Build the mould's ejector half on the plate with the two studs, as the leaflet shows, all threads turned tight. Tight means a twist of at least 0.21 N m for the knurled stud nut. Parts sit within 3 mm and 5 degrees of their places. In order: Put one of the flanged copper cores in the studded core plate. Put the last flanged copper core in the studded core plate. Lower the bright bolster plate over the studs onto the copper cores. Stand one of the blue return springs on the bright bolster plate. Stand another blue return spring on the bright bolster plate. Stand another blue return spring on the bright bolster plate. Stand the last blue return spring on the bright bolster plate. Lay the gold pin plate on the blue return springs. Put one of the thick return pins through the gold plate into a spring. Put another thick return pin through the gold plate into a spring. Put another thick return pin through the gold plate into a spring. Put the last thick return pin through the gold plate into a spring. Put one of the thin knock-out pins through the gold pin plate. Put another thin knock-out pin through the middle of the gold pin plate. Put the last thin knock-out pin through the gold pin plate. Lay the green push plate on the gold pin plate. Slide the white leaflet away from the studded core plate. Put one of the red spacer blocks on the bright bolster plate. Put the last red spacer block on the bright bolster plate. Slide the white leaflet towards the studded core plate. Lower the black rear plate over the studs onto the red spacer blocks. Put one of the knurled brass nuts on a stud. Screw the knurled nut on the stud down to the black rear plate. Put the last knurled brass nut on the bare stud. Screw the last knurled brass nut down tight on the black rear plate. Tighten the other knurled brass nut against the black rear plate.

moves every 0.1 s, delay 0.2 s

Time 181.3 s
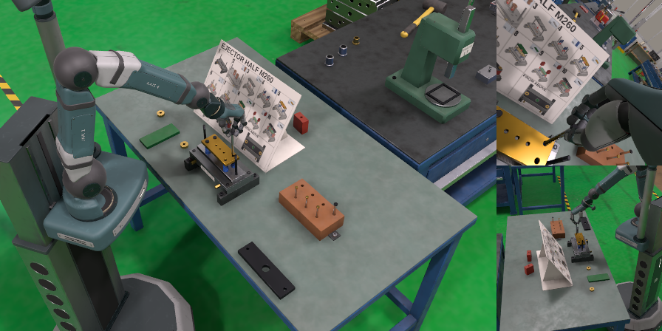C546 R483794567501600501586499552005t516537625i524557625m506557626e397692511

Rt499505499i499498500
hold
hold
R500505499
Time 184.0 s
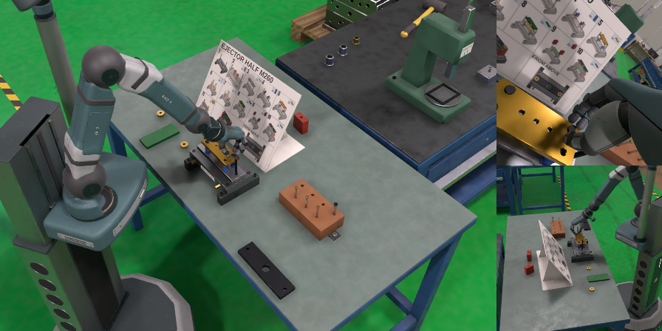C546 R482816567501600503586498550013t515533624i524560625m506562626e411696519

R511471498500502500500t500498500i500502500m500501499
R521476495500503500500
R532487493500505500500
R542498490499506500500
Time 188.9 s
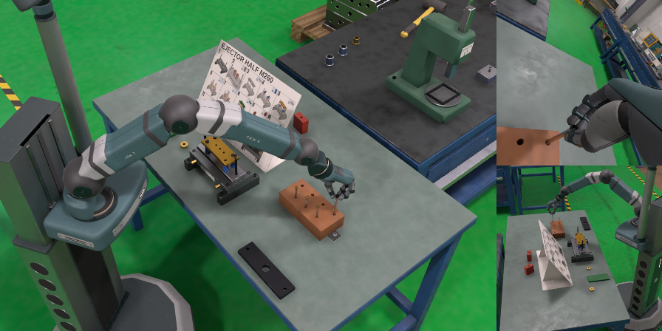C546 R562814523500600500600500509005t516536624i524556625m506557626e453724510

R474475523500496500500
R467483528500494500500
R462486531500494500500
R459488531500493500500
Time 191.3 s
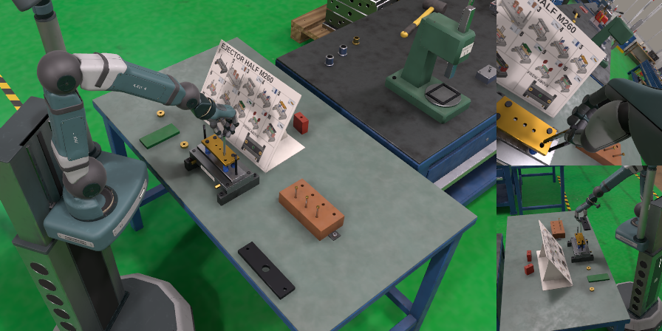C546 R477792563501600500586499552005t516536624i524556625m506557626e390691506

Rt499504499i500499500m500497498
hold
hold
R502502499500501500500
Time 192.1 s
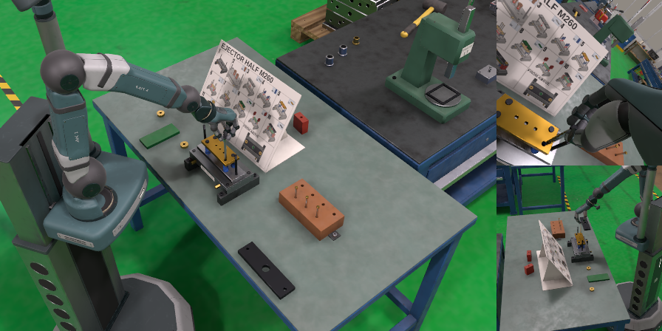C546 R477794562501600501586499551006t515536624i524556625m506557625e392691507

hold
hold
hold
R499497500
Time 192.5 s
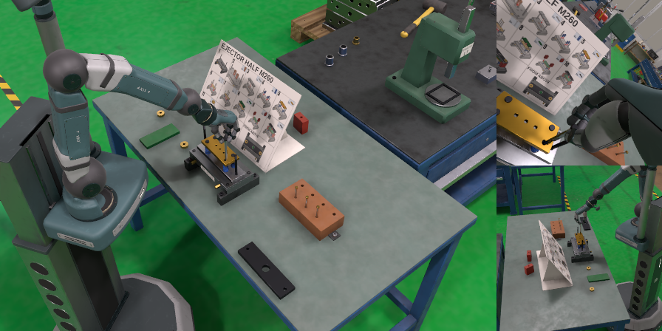C546 R477795562501600500586499551005t515536624i524556625m506557625e393691508

R499493500
R500494500
R500497500
hold
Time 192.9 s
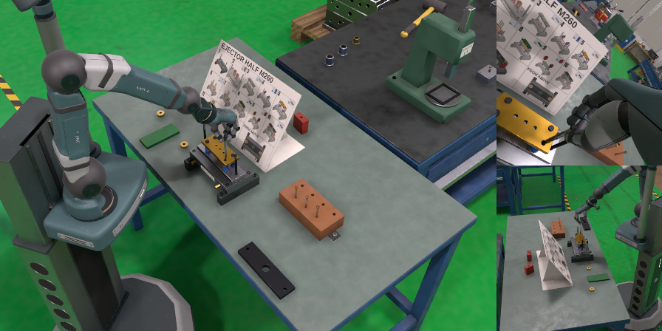C546 R477794562501600500586499551005t515536624i524556625m506557625e392691507

hold
hold
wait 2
R499501501
R498503502
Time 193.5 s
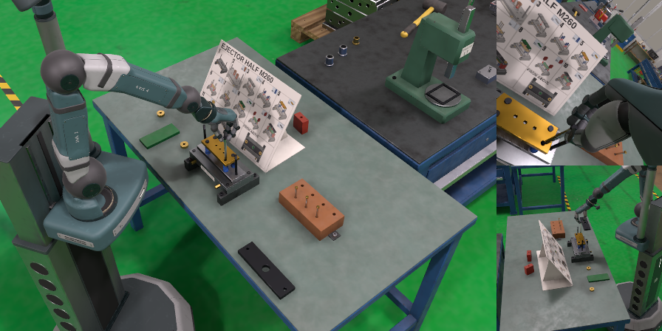C546 R477793562501600500586499551005t515536624i524556625m506557625e391691507

R498506501
R499507500
hold
hold
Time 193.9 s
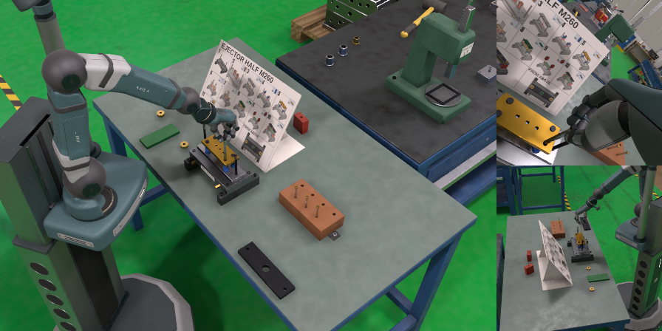C546 R477795562501600501586499551005t515536624i524556625m506557625e392691507

hold
R500506500500499499500
R500513500
R499519500
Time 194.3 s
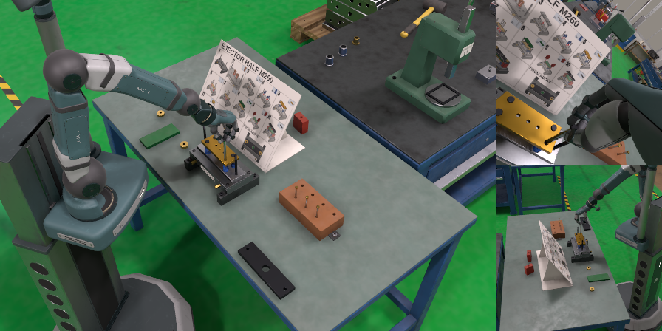C546 R477796562501600501586499551005t515536624i524556625m506557625e393691508

R499522500499499500500
R499525500
R500527500
R501527500m500498500
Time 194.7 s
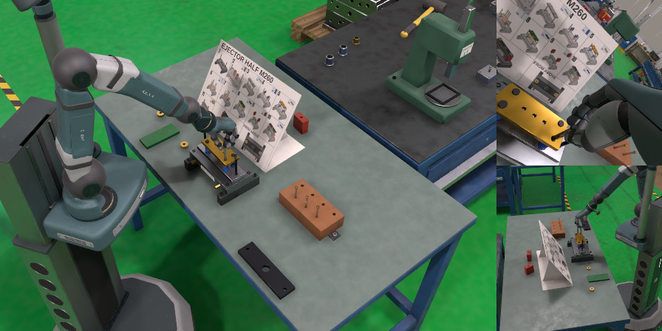C546 R476804562502600500585499553006t515536624i524556625m506557625e397691510

R500524500t499503499m500499500
R500514500t500501500m500499500
R499505500t500499500i500501500m500501499
Rt500497500i500504500m500503499
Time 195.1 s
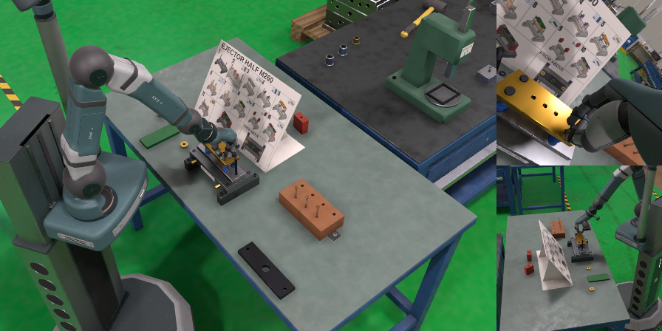C546 R476815562501600500585499553006t515536624i524556625m506558625e405694515

hold
Rt500498500
hold
Rm500500501
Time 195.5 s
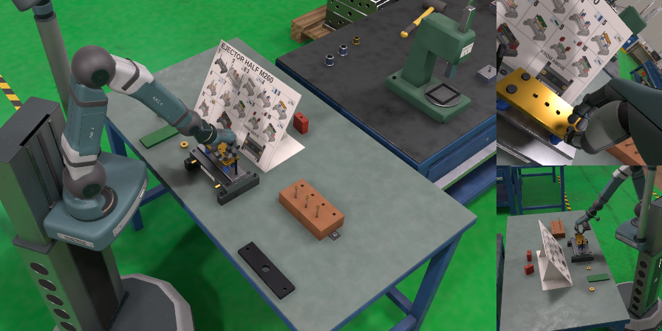C546 R476815562502600500585499553012t515534625i524560625m506560624e406694516

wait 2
R500494500
R501486500
R503472499
R508461498500502500500
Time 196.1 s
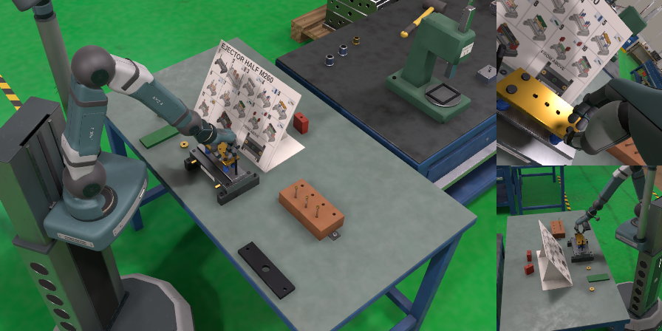C546 R476814562501600500585499553013t515533625i524560625m506561625e405694515

R521460496500504500500
R535469494500506500500t500498500i500502500m500502500
R546488490500508500500
R551504486500509500500
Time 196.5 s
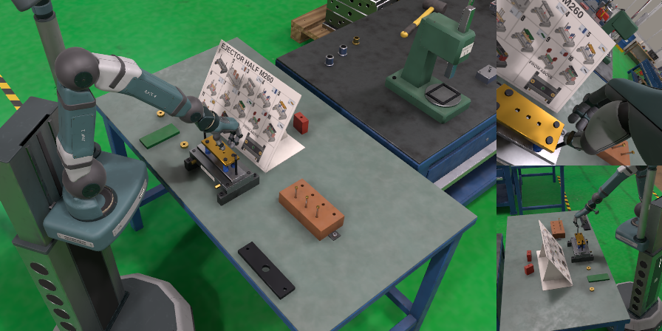C546 R480801562502600500586499550013t515533625i524560625m506561625e398692511

R552514483500509500500
R551518481500508500500
R549519478500508500500
R548519476500508500500
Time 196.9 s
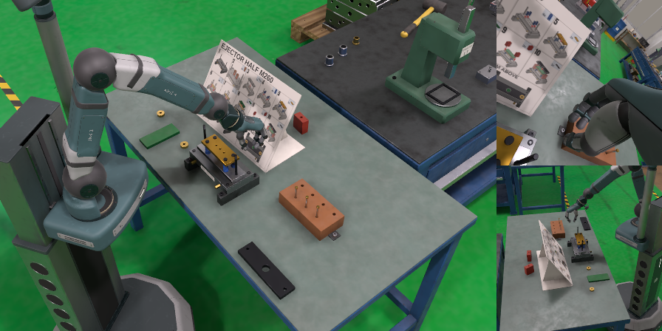C546 R500800557501600500592499540016t515531625i524562625m506562625e410695514

R547519474500508499500
R545519473500508499500
R538519475500506499500
R529520479500505500500
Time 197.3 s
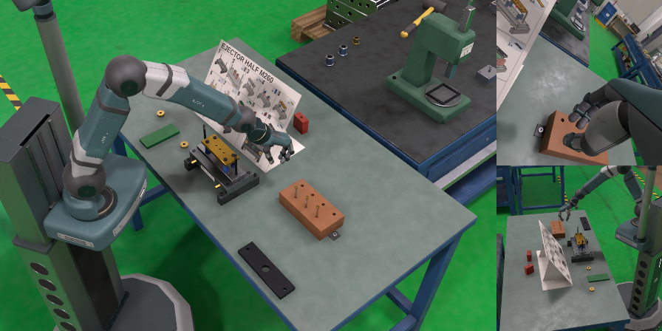C546 R520807549500600500596500529016t515531625i524562625m506562625e426702516

R517521486
R509521492500502499500
R503514496
hold
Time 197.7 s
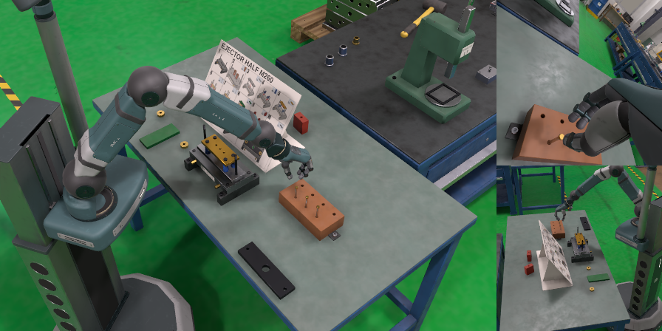C546 R532815541499600500598501522016t515531625i524562625m506562625e437709515

hold
hold
R500507500
R500514500
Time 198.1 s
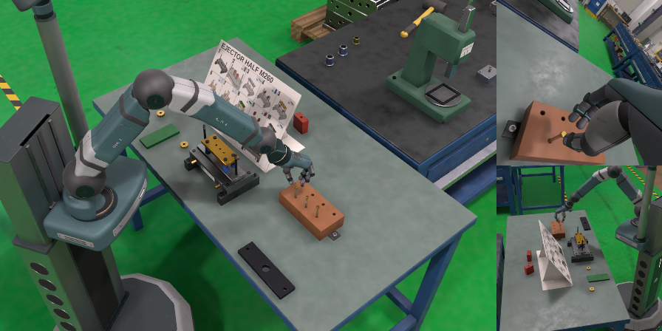C546 R533819540500600500598500521016t515531625i524562625m506562625e439710515

R500518500
R500517500
R500512500
hold
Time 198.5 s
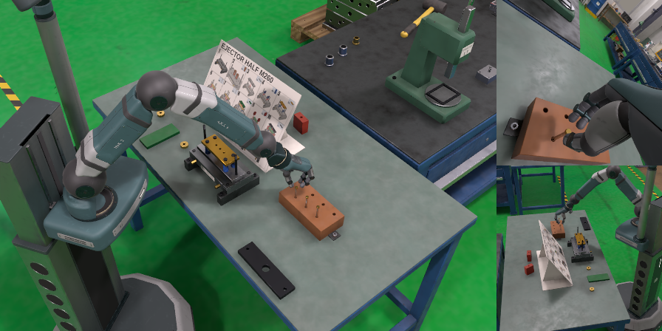C546 R533823540500600500598500521016t515531625i524562625m506562625e441712516

hold
Rt500506500i500495500m500495500
hold
Rt500506500i500495500m500494500
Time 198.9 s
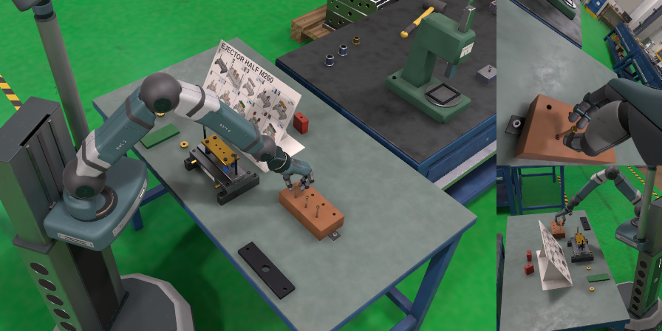C546 R533826540500600500598500521016t515531625i524562625m506562625e443714516

Rt500506500i500495500m500494500
Rt500505500i500495500m500494500
Rt500501500i500494500m500500499
Rt500504498i499499499m500498498
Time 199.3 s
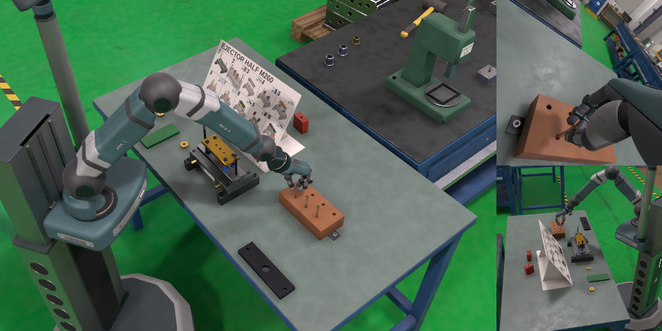C546 R533826540500600500598500521004t515537625i524556626m506556626e443714516

Rt500505498i499500499
R500498500
R500491500m500498500
R500481500
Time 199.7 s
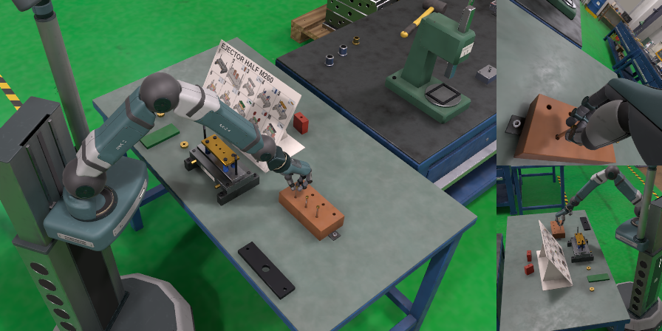C546 R533826540500600500598500521002t515538625i524555626m506555625e443714516

R500467500
R499458501
R495458505500499500500
R490465510500497500500
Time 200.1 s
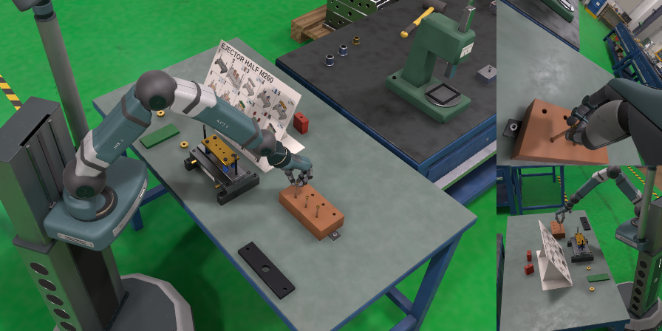C546 R533819540500600500598500521002t515539625i524556626m506555626e439710515

R483475518500496500500
R476482525500494500500
R469485531500492500500
R463485534500491500500
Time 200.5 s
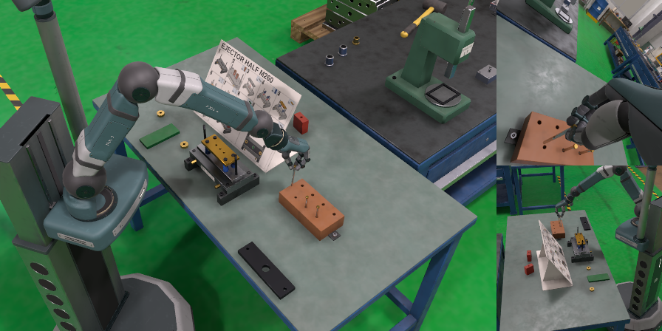C546 R529805544501600500597499525002t515539625i524556626m506555626e430704515

R459484535500491501500
R457484534500491501500
R456483533500491500500
R454483531500490500500
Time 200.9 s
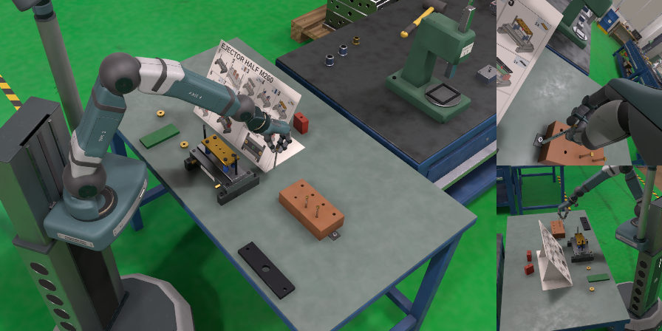C546 R515798557501600500593499536002t515539625i524556626m506555626e419698516

R453483529500490500500
R452483527500490500500
R451483525501490501500
R450483522501490501500
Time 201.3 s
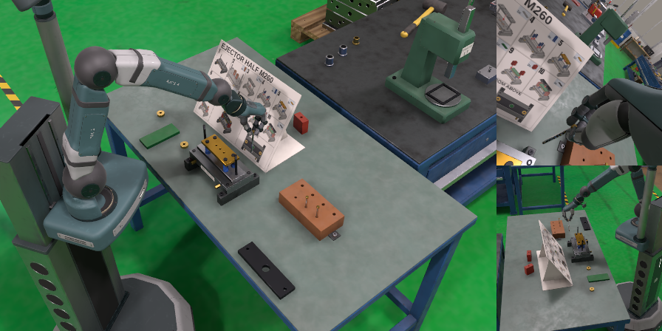C546 R497791568501600500587499549002t515539625i524556626m506555626e406694515

R454485518500491501500
R461490514500492500500
R472504510500494501500
R481517507
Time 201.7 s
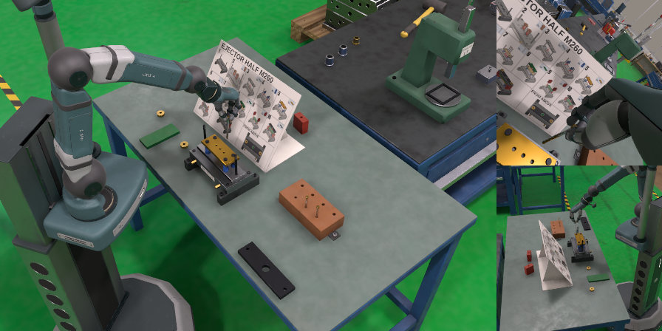C546 R477785577502600501580498560002t515539625i524556626m506555626e393691509

R490523505500498501500
R496521503
R499513501501500500500
hold
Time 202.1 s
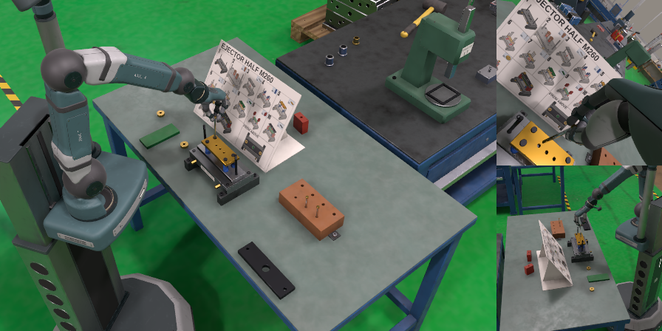C546 R469789579501600501576499565002t515539625i524556626m506555626e392691509

hold
hold
R500500500
hold
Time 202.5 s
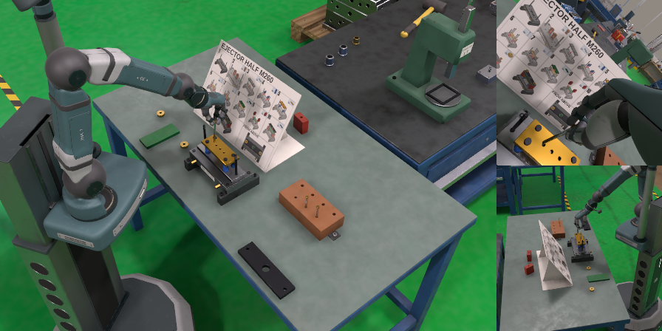C546 R469793580501600501576498565002t515539625i524556626m506555626e393691510

hold
R499501499500498498500
R499503499500496496500
R498504498500495495500
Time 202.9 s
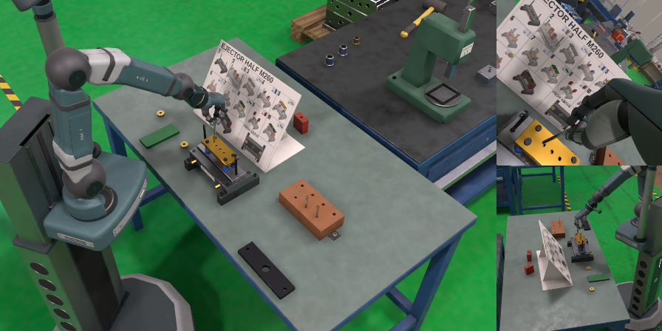C546 R469793580501600501576498565002t515539625i524556626m506555626e393691510

R498504498500496495500
R499505499500497497500
R500506500
R500505500
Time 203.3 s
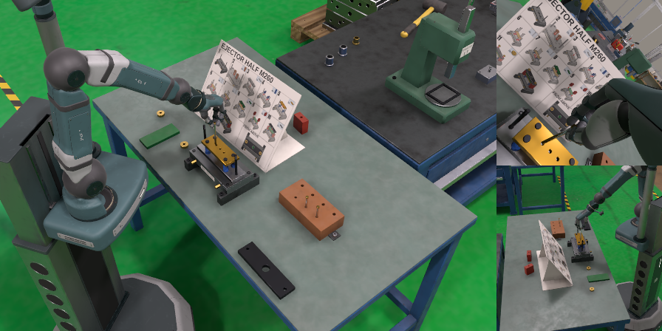C546 R468795579508600501572493569002t515539625i524556626m506555626e392691509

hold
hold
hold
R500505500
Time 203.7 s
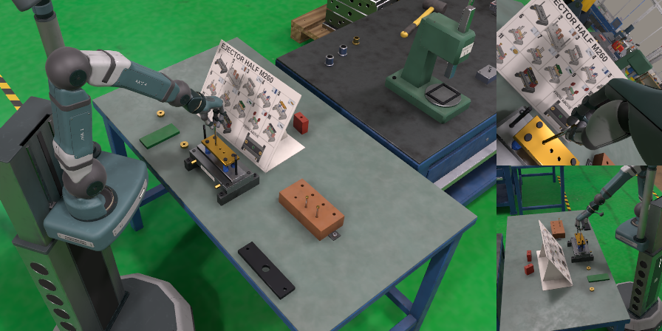C546 R468796579509600501571493570002t515539625i524556626m506555626e393691510

R500510500
R500514499
R500515499500500499500
R500518499
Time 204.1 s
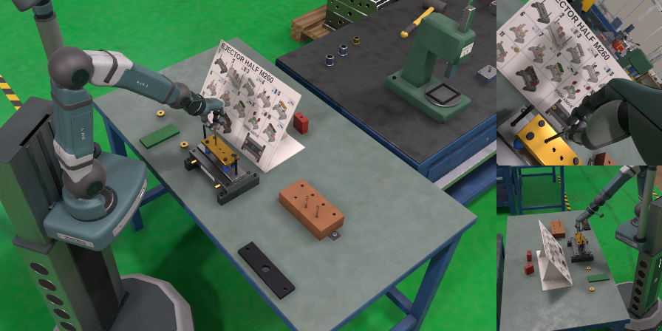C546 R468799579508600501571493570002t515539625i524556626m506555626e394691511

R500521500
R500523500
R500523500
R500522500
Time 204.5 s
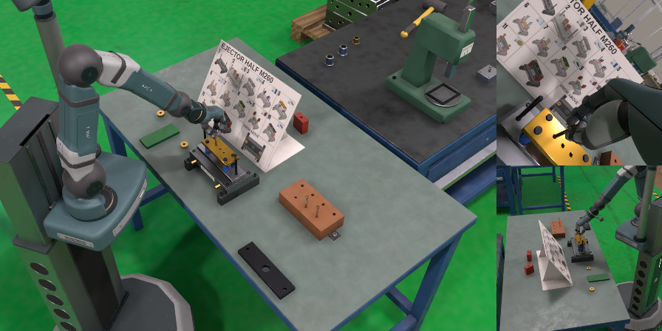C546 R468807579509600501571493570002t515539625i524556626m506555626e399692515

R500519500t500502500m500498499
R500512500t500501500i500499500m500499500
Rt500499500i500501500m500501500
Rt500497500i500504500m500503500
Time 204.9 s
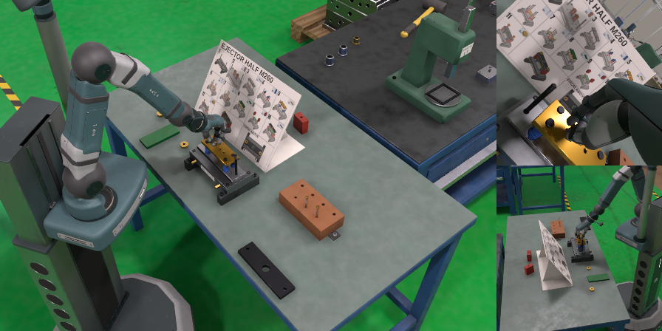C546 R468815579509600501571493570002t515538625i524556626m506555626e405694520

R499499500500500500500t500495500i500506500m500505500
Rt500495499m500506499
Rm500503499
Rt500499500i500500499
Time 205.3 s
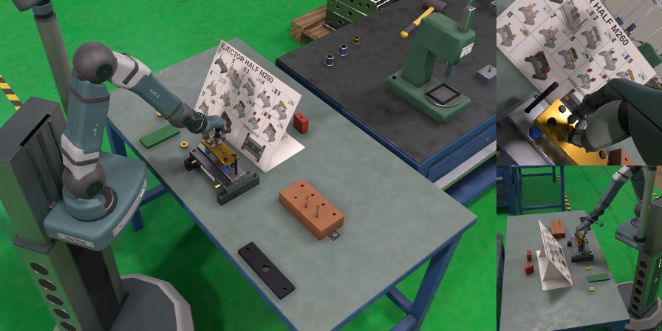C546 R468816579509600501571493570010t515535625i524560626m506559626e405695521

hold
Ri500499500
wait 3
R500494500
R501488499
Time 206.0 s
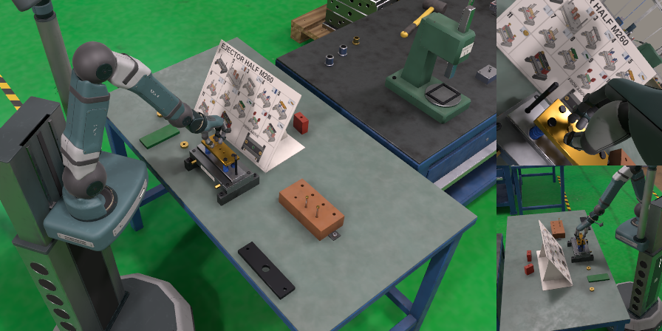C546 R468815579509600501571493570013t515533625i524561626m506561625e405695521

R506480498500502500500
R513478496500503500500t500498500i500502500m500501500
R525485493500506501500
R535495490500508501500
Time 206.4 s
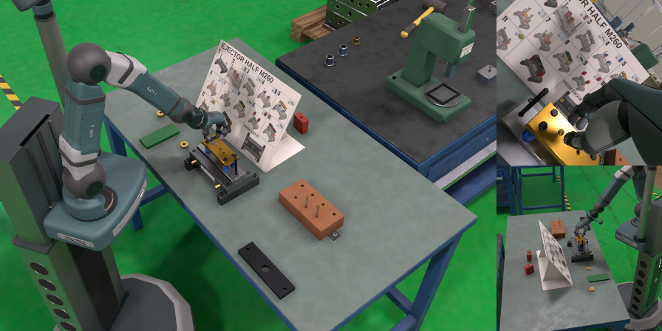C546 R470810578509600501572493569013t515533625i524561626m506561625e403693518

R545502485500510502500
R550503480500512502500
R552504475500512502500
R552504473500512501500
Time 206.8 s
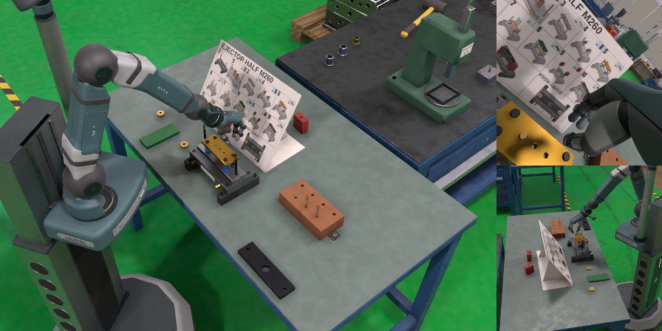C546 R485808574507600500580495560016t515531625i524562626m507562625e407694518

R551504470500512501500
R549504467500512501500
R548503465500511501500
R546504463500511500500
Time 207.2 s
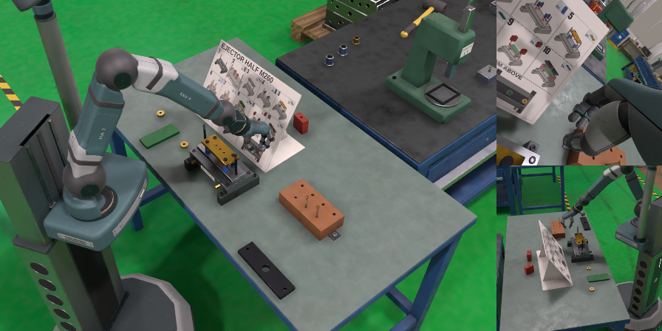C546 R505809564504600499589497545017t515531625i524563626m506562625e418699520

R544504461500511500500
R542504459500511501500
R540503458500511501500
R537503458500510501500
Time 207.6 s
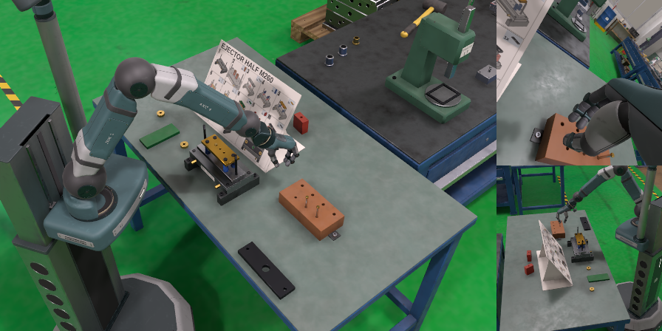C546 R524811549502600499595498530017t515531625i524563626m507562625e429704517

R530506463500509500500
R523509470500507500500
R514515480500504500500
R507518489500502500500
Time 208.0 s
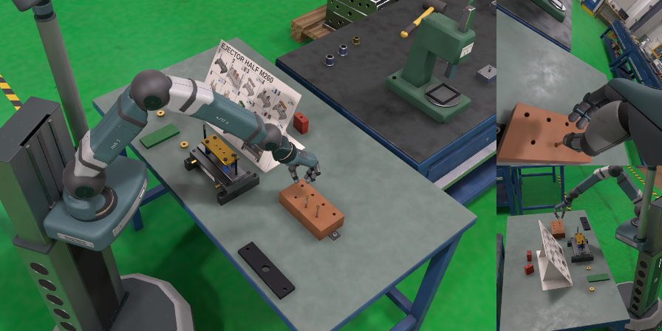C546 R537813534500600500599500517017t515531625i524563626m506562625e438709513

R503513495
hold
R500500499
hold
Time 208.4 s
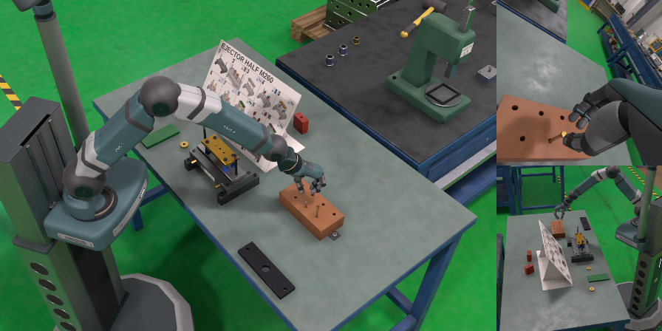C546 R541819530500600500599500514017t515531625i524563626m506562625e443713512

R500501500
R500507500
R500513500
R500517500
R500517500
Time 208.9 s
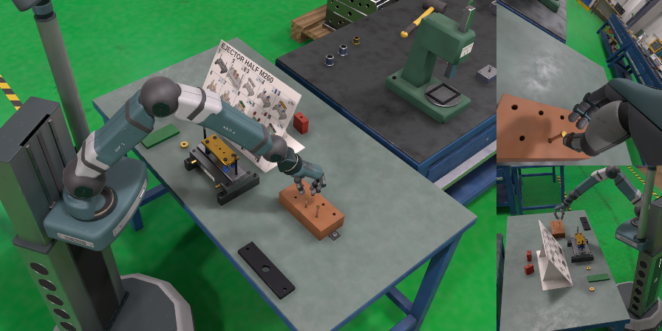C546 R541820530500600500599500514017t515531625i524563626m506562625e443714512

R499512500
hold
hold
R500499500t500507500i500494500m500495500
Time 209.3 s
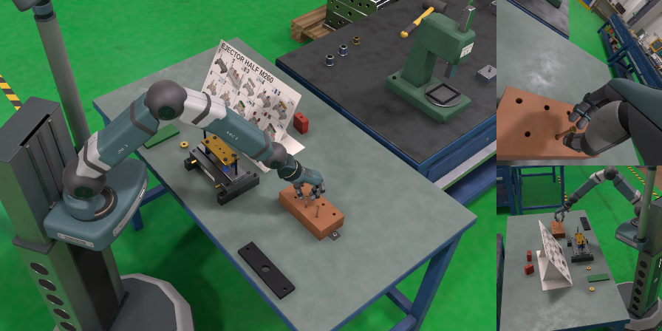C546 R541826530500600500599500514017t515531625i524563626m507562625e446716512

hold
Rt500507500i500494500m500495500
Rt500506500i500494500m500495500
Rt500506500i500494500m500495500
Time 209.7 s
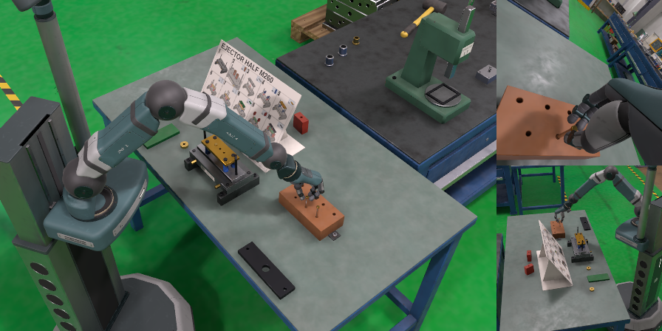C546 R540826530500600500599500514008t515536625i524558626m507559625e446716512

Rt500503499i499498499m500499499
R500499500
R500491500i499501499
R500480500
